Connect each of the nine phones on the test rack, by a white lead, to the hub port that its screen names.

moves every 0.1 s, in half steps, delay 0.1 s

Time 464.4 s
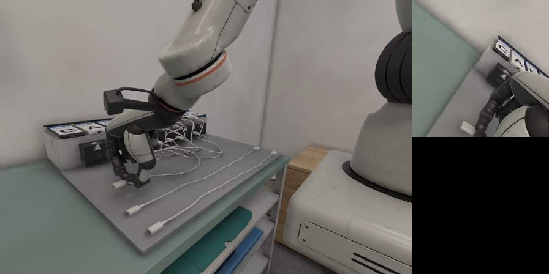C516 R462552347492599508423488563000t524557655i527575657m509565588r486562580l469559572e552406323

hold
hold
hold
hold
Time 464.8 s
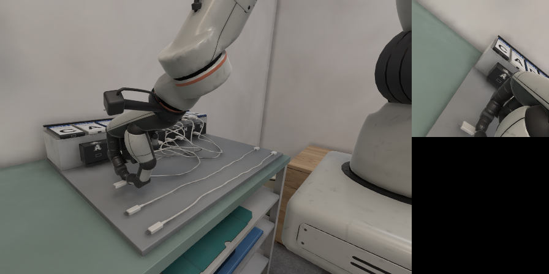C516 R462553347492599508423488563000t524557655i527575657m509565588r486562580l469559572e552406322

R500498500500504500500
R499498501500510500500
R497498503500520500500
R496498504501528499500t502510495i502491495
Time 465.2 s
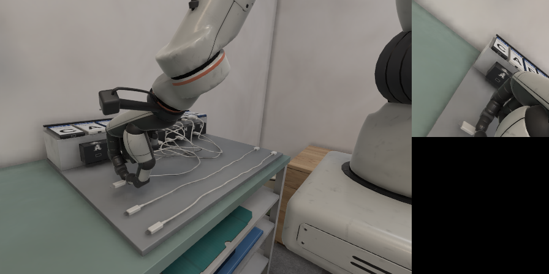C516 R462552347492599508427488567000t524557655i527575657m509565588r486562580l469559572e551406322

R494496503501532499500t502512494i502489494
R491496503500536497500t502514493i502487493
R491496503500538497500t502515491i502485491
R494496503502536496500t502517490i502483489
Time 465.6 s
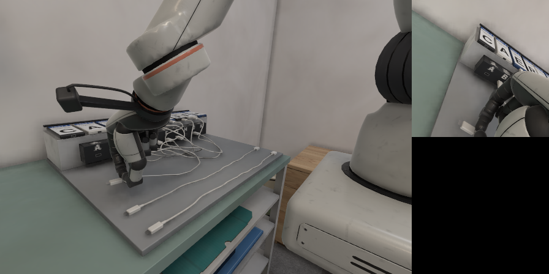C516 R460552348495599510446489584000t525558655i528575657m509565588r486562580l469559572e545409319

R496496504501536499500t503519489i503482488
R493496504501536499500
R493496504500536497500
R493496504500538497500
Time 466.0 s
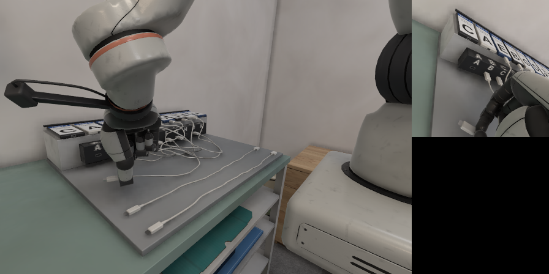C516 R459551348500599511471489595000t524558655i527575657m509565588r486562580l469559572e538412317

R493496504500538497500
R493496504500536497500
R493496504501536499500
R494496505500538500500
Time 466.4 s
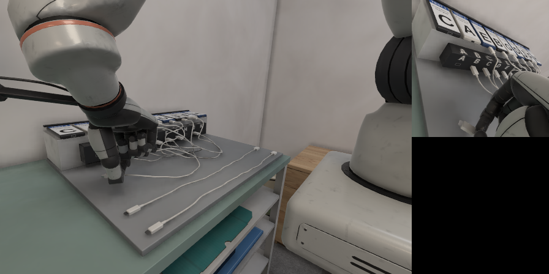C516 R457551349504599510499490599000t524558655i527575657m509565588r486562580l469559572e531417316

R493496507499536499500
R493498507499536499500
R491498505499538499500
R493498504500536497500
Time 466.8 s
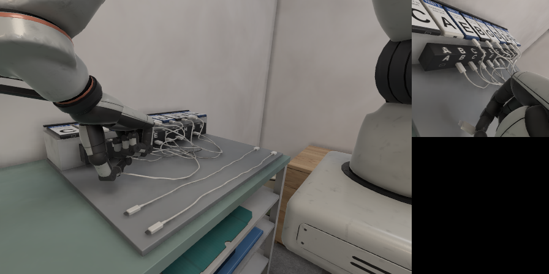C516 R456550350507599508527490596000t524558655i527575657m509565588r486562580l469559572e523422317

R494496505500536497500
R494498505500536500500
R491498508499536501500
R487496509499534499500
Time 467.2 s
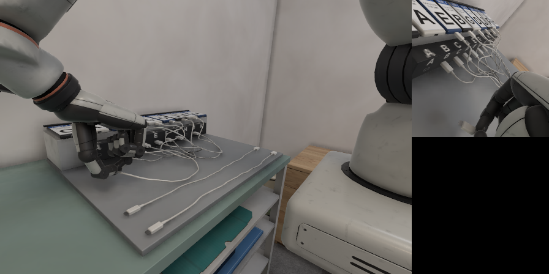C516 R454550351510599506553490584000t524558655i527575657m509565588r486562580l469559572e517429319

R473492515499528499500
R458488520500522500500
R444480528500516500500
R434474535499510501500
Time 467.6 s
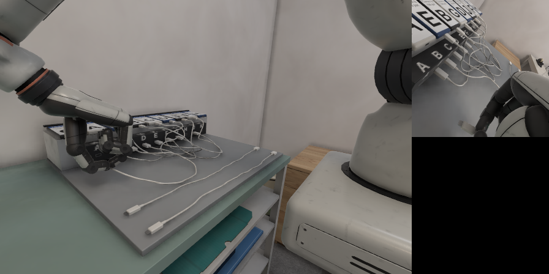C516 R446548354512599503569489572000t524558655i527575657m509565588r486562580l469559572e509438323

R435468539499508501500
R438464542500508500500
R446468539
R458476534500502503500
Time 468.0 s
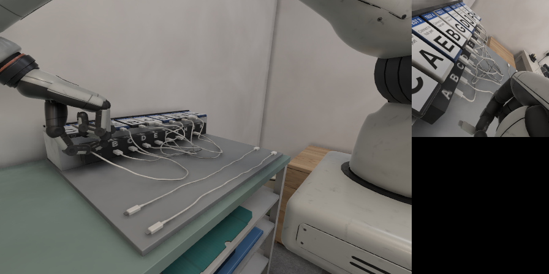C516 R432541362513599502574490567000t524558655i527575657m509565588r486562580l469559572e501452328

R471484524
R484492515501500501500
R494496508
Rt503517490i503483490
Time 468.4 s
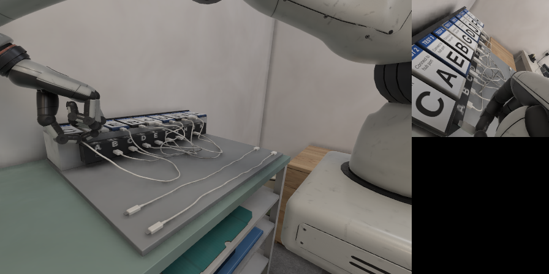C516 R427539367512599501575490566000t524558655i527575657m509565588r486562580l469559572e499458330

Rt503514492i503487492r500500499l500500499
Rt502509495i502491495m500500499r500501498l500501499
Ri499491495r500500499l500500499
Ri495493496
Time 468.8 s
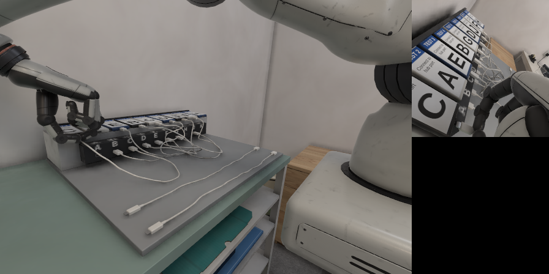C516 R426539367512599502574490566000t525557655i531574657m509565588r486562579l468560571e499459330

Ri499492495m500500501l501500501
hold
hold
R503494503499500501500
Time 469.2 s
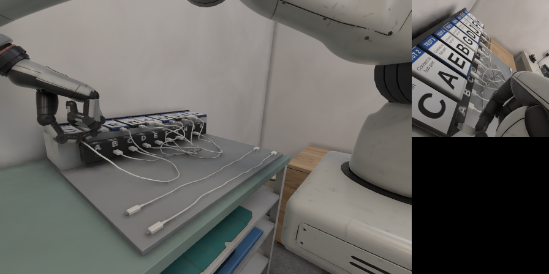C516 R426539367512599502574490566000t522558655i527574657m509565589r486562579l469560572e499458330

R501492504497500503500
R498492507
R497496508499500501500
R496498507
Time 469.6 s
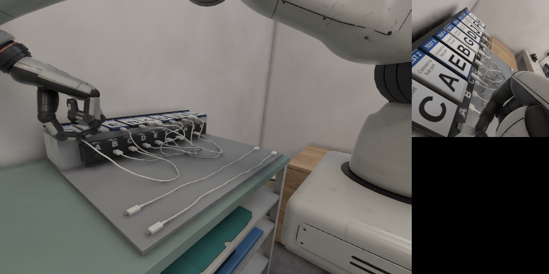C516 R426538368511599500574492566000t522558655i527574657m509565589r486562579l469560572e499459331

R496498504
R496498504500504503500
R496498504497508506500t503511494i501489494
R494498505497508506500t504513493i502488493
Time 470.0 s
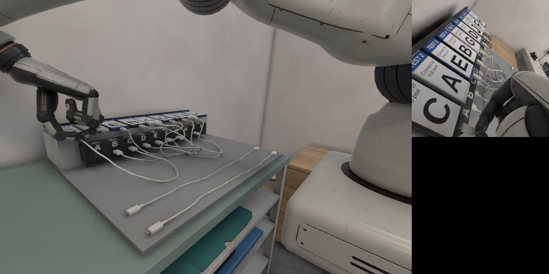C516 R424538369509600499577494564000t522558655i527574657m509565589r486562579l469560572e498461332

R494496505498506504500t505515492i503486492
R493496510t505517491i503484490
R493496512t505519489i503482488
R494498514500500500500t506520488i504481487
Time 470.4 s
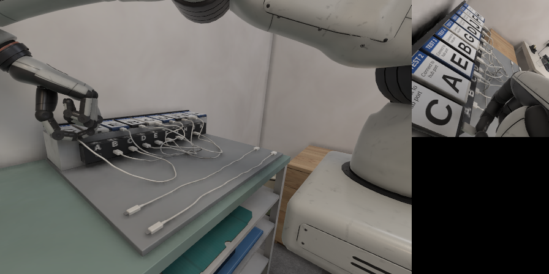C516 R423538369508600498579495562000t522558655i527575657m509565589r486562579l469560572e497464332

R494498511
R494496511
hold
hold
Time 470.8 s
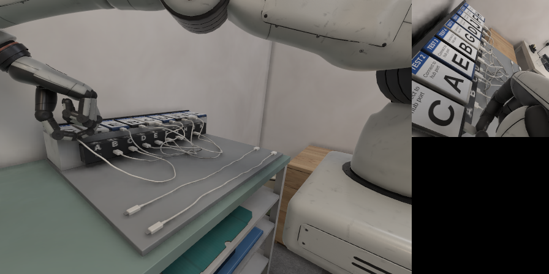C516 R422538369508600497579496561000t521559655i527576658m509565589r486562579l469560572e496468333

hold
R497496514
R495496515
R494498517
R492498515
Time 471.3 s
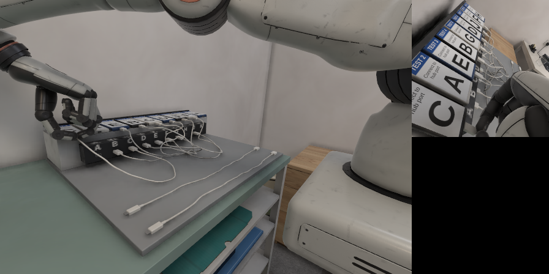C516 R422538369508600497579496561000t520560655i526577658m509565589r486562579l469560572e496469333

hold
hold
hold
R500498511
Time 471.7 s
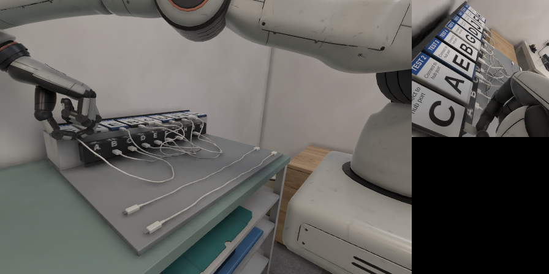C516 R421538370507600497579496561000t520560655i526577658m509565589r486562579l469560572e495471333

hold
hold
hold
hold
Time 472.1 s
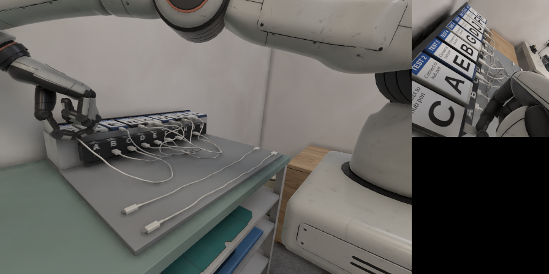C516 R421538371507600498579496561000t521560655i527576658m509565589r486562579l469560572e495471333

hold
hold
hold
hold
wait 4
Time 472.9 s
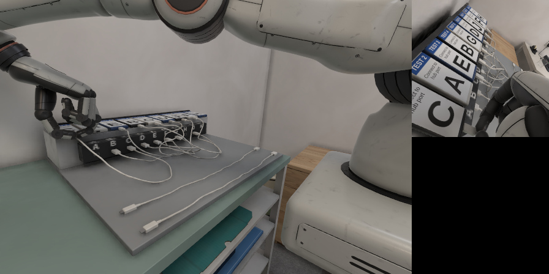C516 R421538371508600498579496562000t521559655i527576658m509565589r486562579l469560572e495471333

hold
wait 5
Rt506517490i503482489
Rt506515491i503483490
Rt505513493i502485492
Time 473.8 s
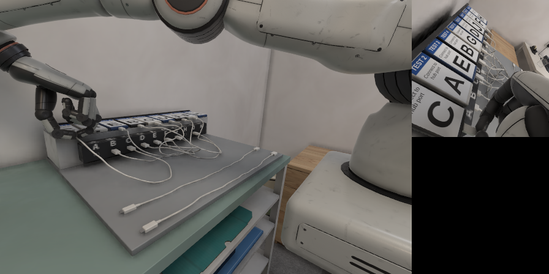C516 R421538371508600498579495562000t521559655i527575658m509565589r486562579l469560572e495471333

Rt505512493i502487492
Rt504511494i501488493
Rt503513492i499487492
Rt504511494i502489494
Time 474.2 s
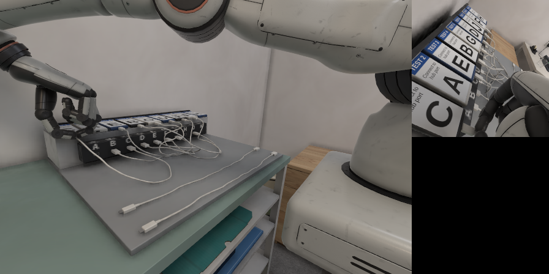C516 R421538371508600498579495562000t521558656i526575657m509565589r486562579l469560572e495471333

Rt504512493i502488493
Rt503514492i501486492
Rt504512493i502488493
Rt504513492i501487492
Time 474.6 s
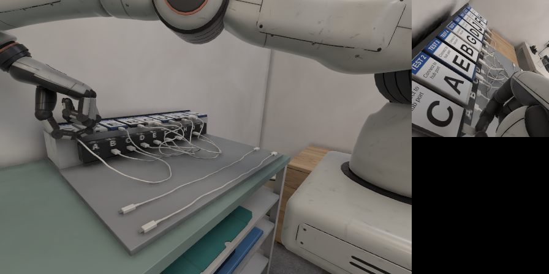C516 R421538371508600497579495561000t523558656i530575658m509565589r486562579l469560572e495471333

Rt503514492i500486492
Rt504513493i502488493
hold
hold
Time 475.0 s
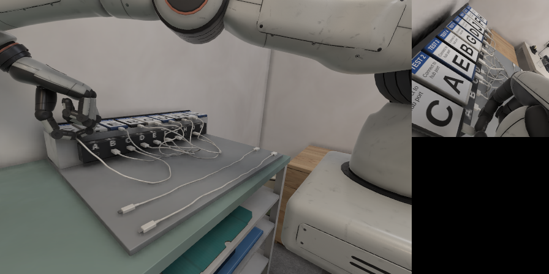C516 R421538371508600498579495562000t522558656i526574657m509565589r486562579l469560572e495471334

Rt504511494i502490494
hold
hold
hold
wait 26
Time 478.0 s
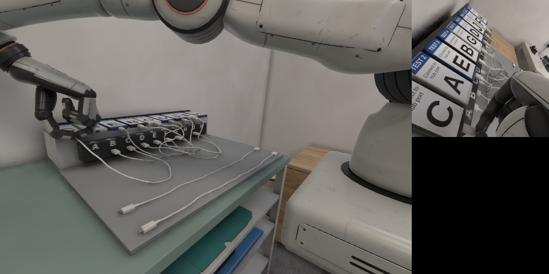C516 R421538371508600498579495562000t522558656i526574657m509565589r486562579l469560572e495471333

hold
hold
hold
hold
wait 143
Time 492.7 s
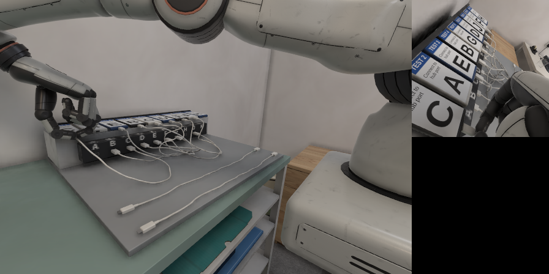C516 R421538371508600498579495562000t522558656i526574657m509565589r486562579l469560572e495471333

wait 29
R503498500
R501498501
R501498504
R501498504t504513493i502488493
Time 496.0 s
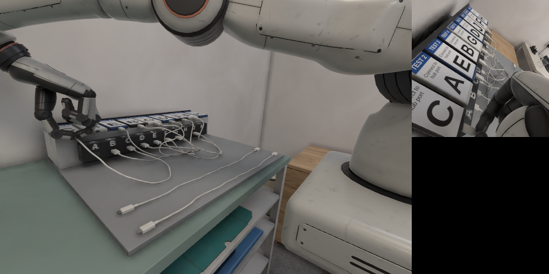C516 R421538371508600497579496562000t522558656i526574657m509565589r486562579l469560572e495473334

Rt505515492i503486492
Rt505516491i503485491
Rt505518489i504483489
Rt505520488i504481488
Rt506521488i504480487
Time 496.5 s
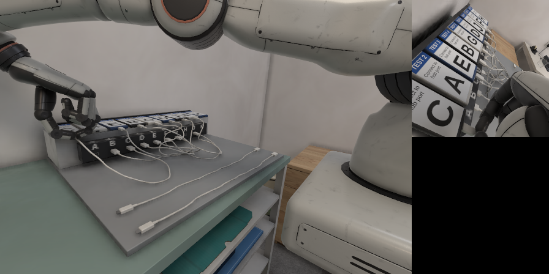C516 R420538371508600497579496562000t522558656i527574658m509565589r486562579l469560572e495474334

Rt506521488
hold
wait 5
Rt505519489i504482488
Rt505517490i503484490
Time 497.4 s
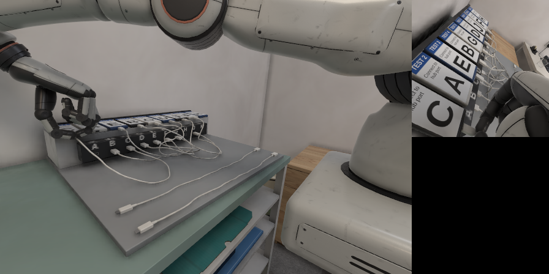C516 R420538372508600498579495562000t522558656i526574658m509565589r486562579l469560572e495474334

Rt505513492i503487492m500500499
Rt504512493i502489493
Rt503514492i500487492
Rt503516491i500486491m500500501
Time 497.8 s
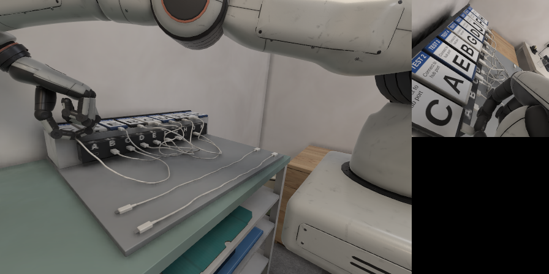C516 R420538372508600498579495562000t522558656i527574657m510565588r486562579l469560572e495474334

Rt504515492
Rt504512494i502490494m499500500
Rt504511494
hold
Rm500500501
